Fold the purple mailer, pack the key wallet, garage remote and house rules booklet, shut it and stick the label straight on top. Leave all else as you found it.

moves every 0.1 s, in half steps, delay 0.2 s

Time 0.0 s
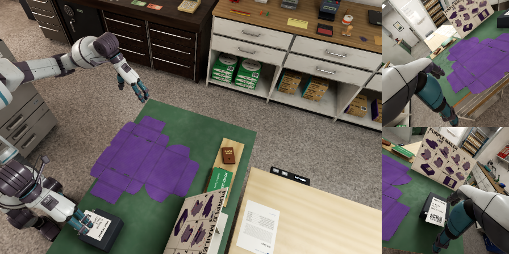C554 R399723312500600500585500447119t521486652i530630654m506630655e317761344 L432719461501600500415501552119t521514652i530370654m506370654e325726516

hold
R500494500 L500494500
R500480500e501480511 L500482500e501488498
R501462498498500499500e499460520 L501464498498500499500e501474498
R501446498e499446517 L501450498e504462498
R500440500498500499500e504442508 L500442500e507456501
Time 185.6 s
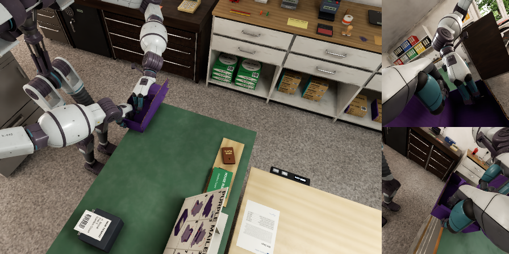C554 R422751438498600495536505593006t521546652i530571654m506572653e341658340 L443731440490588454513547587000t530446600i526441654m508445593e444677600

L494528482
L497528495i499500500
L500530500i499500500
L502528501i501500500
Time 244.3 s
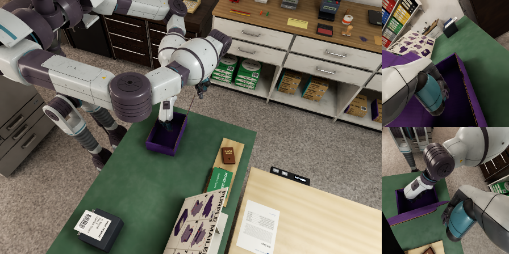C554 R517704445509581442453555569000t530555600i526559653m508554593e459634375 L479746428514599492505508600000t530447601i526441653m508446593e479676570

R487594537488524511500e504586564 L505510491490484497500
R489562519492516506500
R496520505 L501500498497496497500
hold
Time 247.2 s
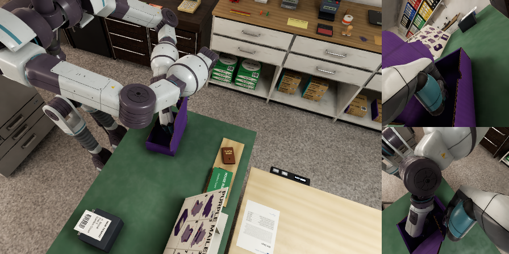C554 R494724449477565428471566569000t530555600i526561654m508554593e459651379 L480754425521596482482522596000t530446601i526440654m508446593e467692574

R512504542i501496499 Li500499500
R527504549501500498500i501496499
R538502545i500497499
R529502527i500499500 Li499497501
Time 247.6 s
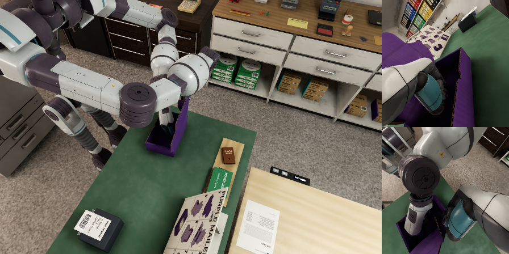C554 R496724451477565428471566569000t530555600i526560654m508554593e460651382 L480754425521596482482522596000t530445600i525438654m508446593e467692574

R512502510i500501500 Li499496501
Li500497501
Li500502499
Ri499501500
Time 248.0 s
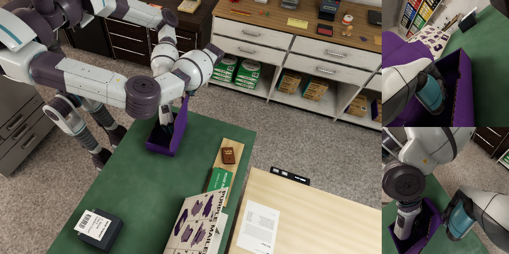C554 R501725457477566428471566569000t530554600i526560654m508554593e462652390 L480754425520596482482522596000t530445600i525437655m508446593e467692574

Li500502499
hold
R503500497 Li500501500
hold
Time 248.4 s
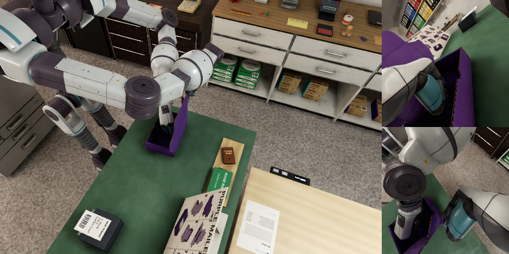C554 R501725457478566428471566569000t530554600i526559653m508554593e462652389 L480754425521596482482522596000t530446600i526440654m508446593e467693574

hold
Li500502499
hold
R510502482503508500500
R527502450506522500500e490498463 L500514503503498503500i500501500
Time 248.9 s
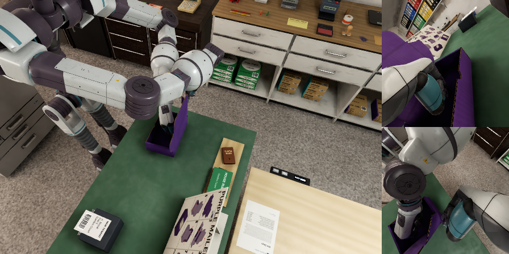C554 R501725457478566428471566569000t530554600i526559653m508554593e462652389 L480754425521596482482522596000t530445600i526439654m508446593e467693574

R538504422506534500500e482498440 Li500502499
R537502410507538498500
R525506411507538498500 L500514503503498500500
R518502411507536498500 Li500501500
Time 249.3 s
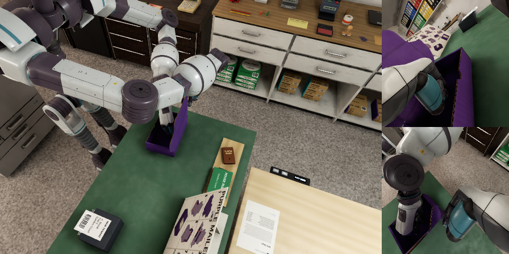C554 R505725448469568433481564574000t530554600i526559653m508554593e460651382 L480754425520596482482522596000t530446600i526439654m508446593e467692573

R507502411506536500500e464502419
R501502409506538500500e459500415
R495502410504538498500e453502413 Li501503499
R490502410504536498500e447506413 Li501504498
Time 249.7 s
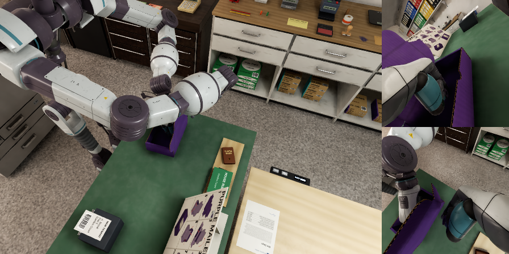C554 R508726433455571446500561579000t530554600i526559653m508554593e453653366 L480754425520596482481522596000t530446600i526439654m508446593e467693573

R486502412506536500500e444504418 L500514503503498503500
R484502413506538500500e441504421 L500514503i500503499
R482502416504538501500e438504424 Li500503498
R479502419504536501500e437504429
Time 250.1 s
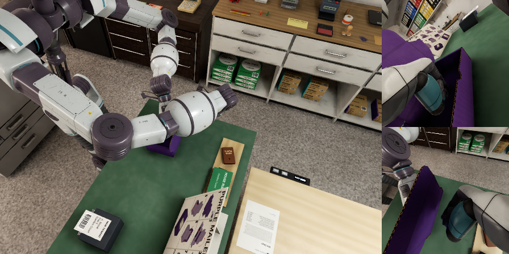C554 R506726413442573464524558578000t530554600i526559653m508554593e443653348 L480754425520596482480522596000t530446600i526440654m508446593e467693573

R479500422504536501500e435502432 Li500502499
R478500427504538501500e434502436 Li501503498
R476504432506538502500e433504440 Li500502499
R474502438506538502500
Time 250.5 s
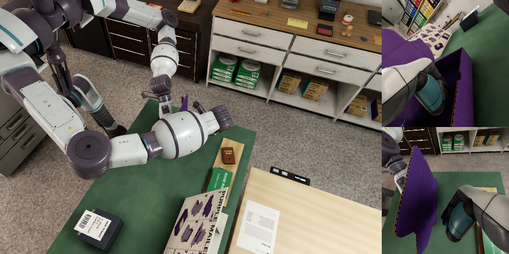C554 R501726397435574483544555570000t530554600i526559653m508554593e430654333 L480754425520596482480521596000t530446600i526440654m508446593e467693573

R474500447506536502500 L500512503502500501500i500501499
R474500454504536501500
R474502465506538502500 Li500500499
R474502475507538501500 Li500499500
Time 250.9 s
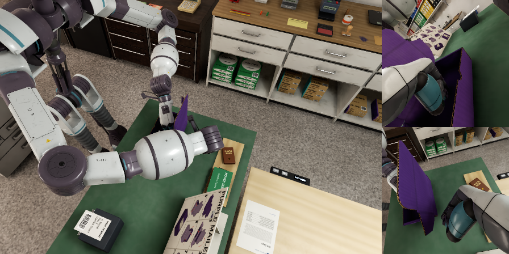C554 R496726385432573504561554558000t530554600i526559653m508554593e416655322 L480754425519596482480522596000t530446600i526440654m508446593e467693573

R472502490509538502500
R472500502509536502500e441498468 Li500498500
R468502510506536502500
R467502508507534501500 Li500497500
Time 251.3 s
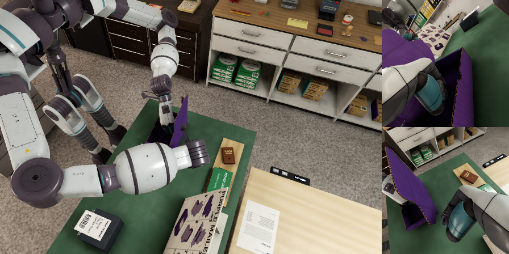C554 R490726380435572526575552542000t530554600i526559653m508554593e402656313 L480754425519597482480522596000t530446600i526440654m508446593e467693573

R461504506507534501500
R456504505509534502500 Li499497500
R457508508509534502500 Li499497500
R458512509508532499500 Li499496501
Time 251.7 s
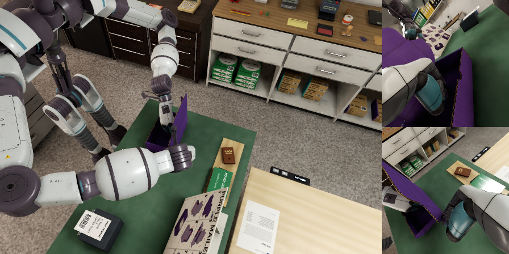C554 R484726383443570544582551524000t530554600i526559653m508554593e389655307 L480754425519597482480522595000t530446600i526439654m508446593e467693574

R461514515508532499500
R466512524508532499500i500501501 Li499495501
R476508532508532499500 Li499494501
R490500539508532499500e471494494 Li499493501
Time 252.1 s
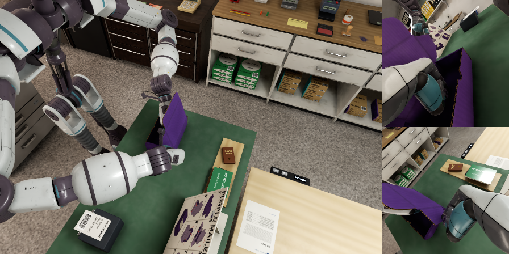C554 R476728385456567560586550507000t530554600i526560654m508554593e374656303 L480754425519597482480522596000t530446600i526439654m508446593e467693574

R508492541507532501500
R523488541507532501500i499503501
R525492532506526500500 L502514501502498501500i499493501
R516496519i500502501
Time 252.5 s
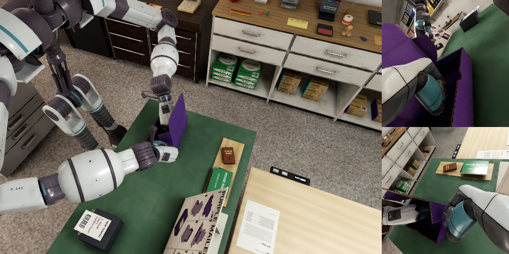C554 R473728392470563571586550492000t530555600i526561654m508554593e368655301 L480754425519597482480521596000t530446600i526439654m508446593e467693574

R501500493503508500500i500501500 Li499493501
R489506467503514500500i500499500
R487506447503518503500i500497499 Li499493501
R496502439503516503500i501496499
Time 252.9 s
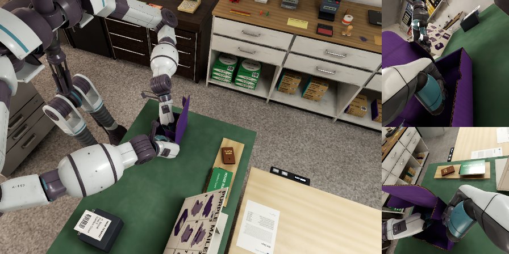C554 R477726397481561577584551480000t530555600i526562654m508554593e367655301 L480754425519597482479522595000t530446600i525438654m508446593e466693574

R506500450502512501500i500498499 Li499493501
R506502474 Li499493501
Li499492502
Ri500501500
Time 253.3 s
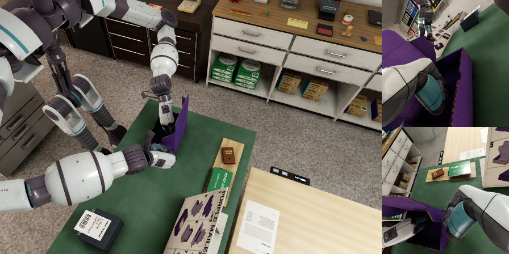C554 R476726386489559580581552472000t530555600i526560654m508554593e359653300 L480754425519597482479522595000t530446600i525438654m508446593e466693574

hold
R502498494497498500500 L503498500505504504500i499493501
R505492488493496502500 L506472500508510512500
R507486482487494502500 L506438500510514522500i499497501e562420489
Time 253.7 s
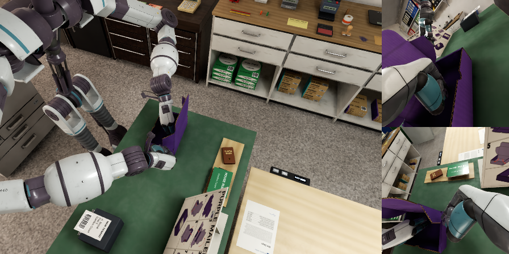C554 R476726385490560580580552471000t530554600i526559653m508554593e359653300 L480754425519597482479522595000t530445600i525438654m508446593e466693574

R507482480485492503500 L505408507512518526500i500502500
R506482481483490501500 L501398517514518527500i501504499
R504482483486490501500 L501396524512514526500
R504482483486492501500e513482498 L504396529512512523500
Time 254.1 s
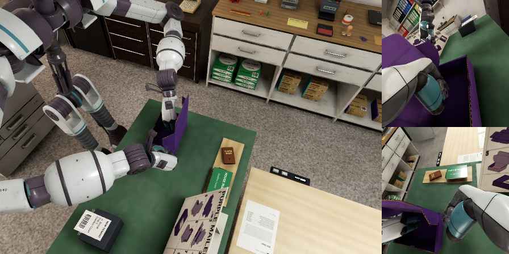C554 R477724382486565575581551471000t530554600i526559653m508554593e360651299 L481743426506599487485514598000t530445600i525435655m508446593e476680572

R504484483487492502500e513482498 L510398532512510520500
R506482481487492502500 L516400537513508519500
R504484480489494501500 L519404542511504518500
R504484480489494501500 L525410550510502513500
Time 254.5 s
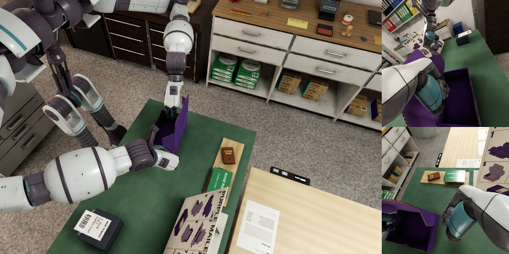C554 R478720378481572567582548471000t530554600i526559653m508554593e363648299 L481722432491599495493505600000t530445600i526439654m508446593e483663574

R504482480489494501500 L529416559509500511500
R505480478489494501500 L532426567509498508500e485448542
R507482477490496502500 L536442575508498506500e477454546
R505482475490496502500 L538462579509496505500e470466551
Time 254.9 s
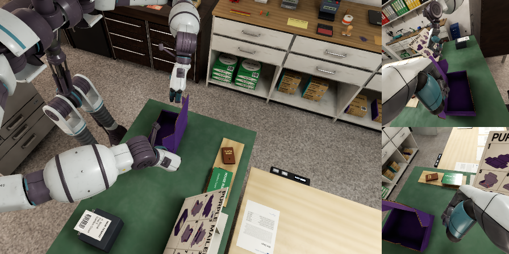C554 R479716373478577560583547470000t530554600i526559653m508554593e364645299 L485703442482598501494498600000t530445600i526439654m508446593e482653580

R505480475492496501500 L534482581507494504500e463476553
R505480475494496500500 L531504584507494504500e458482556
R505480475494496500500 L530526588506496502500e452488556
R505480475494496500500 L527542589504496501500
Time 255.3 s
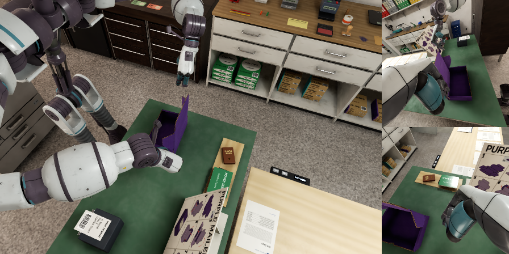C554 R480712368476581554584545470000t530554600i526559653m508554593e365643299 L492694458479598505491493599000t530445600i526439654m508446593e476645591

R505482475494498500500 L524552583504496501500
R503486481496498502500 L516544561
L508522531502498501500
hold
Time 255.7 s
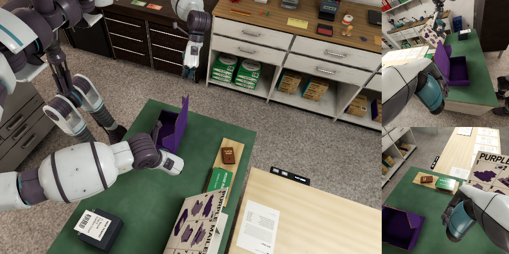C554 R480708362475583550585544470000t530554600i526559653m508554593e365641298 L498702476478597507488490599000t530445600i526439654m508446593e466643602

hold
hold
R500500500
hold
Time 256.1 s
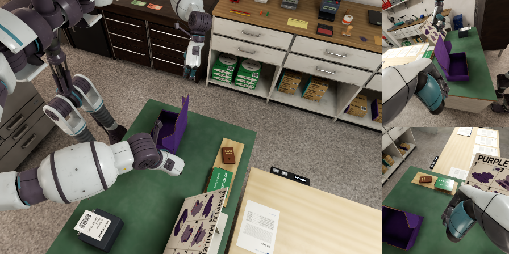C554 R481707361474583549585544470000t530554600i526559653m508554593e365641298 L499704480477597507487489599000t530445600i526439654m508446593e464643604

R499500502
R499500502
hold
hold
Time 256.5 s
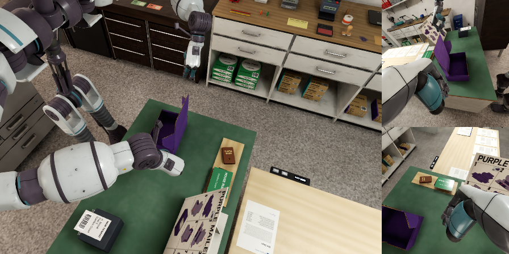C554 R481707361474583549585544470000t530554600i526559653m508554593e365641298 L499704480477597508487489599000t530445600i526439654m508446593e464643604

Rt500501502i499505502m500500501
Rt499499520i499516504m500501514
Rt495478546i497546505m498513538
Rt492444550i500556501m497548556
Rt493439533i504552497m498571546
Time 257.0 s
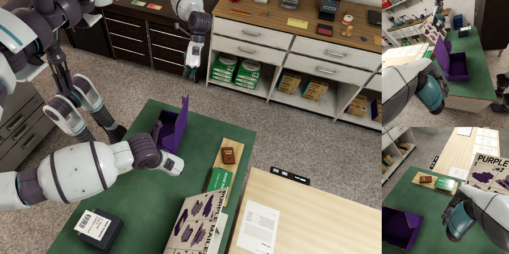C554 R480707361474583549585544470000t530554601i526561654m508554594e365641298 L499704480477597508487489599000t530445600i526439654m508446593e464643604

Rt497454509i506529495m499563523
Rt499478498i505515496m501534504
Rm500512499
Rt499495499
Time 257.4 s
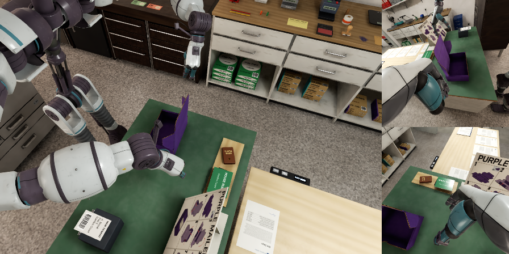C554 R480707361474583549585544470105t522495654i528623655m505618655e365641298 L499704480477597508487489599000t530445600i526439654m508446593e464643604

Ri500501500m500502500
Lt499500504i499494501m500500501
Lt496507528i497463505m499495514
Lt496533549i497433497m497463542
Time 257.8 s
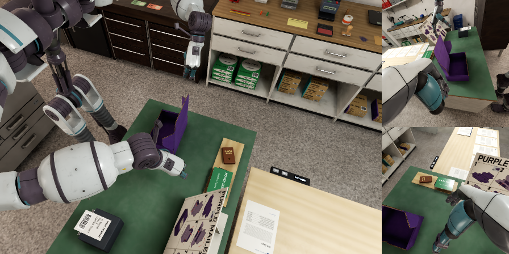C554 R480707361474583549585544470119t521486652i530630653m506630654e365641298 L499704480477597508487489599000t530445600i526439654m508446593e464643604

Lt495570544i503411479m497422543
Lt492590508i507434473m498409524
Lt499570485i506467481m500433501
Lt499537480i503489489
